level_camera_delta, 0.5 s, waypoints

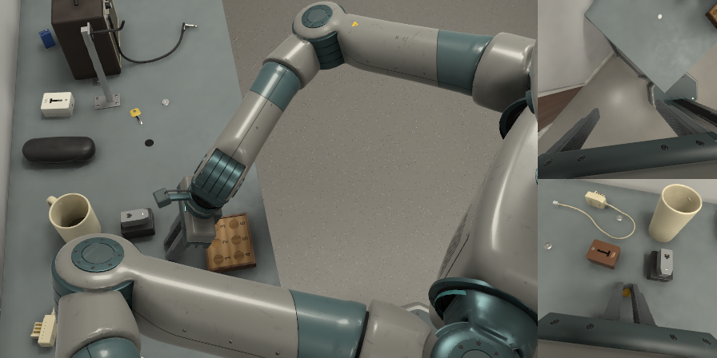R -210 1073 527, -44 89 -8, -19 0 98, 19. L -67 811 -17, 0 100 0, 47 0 88, 128. Base. Camera 1909, -1 84 54, 100 1 0

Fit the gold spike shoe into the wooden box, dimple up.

R531459517505501479497 L500500500500500500500 B500500500
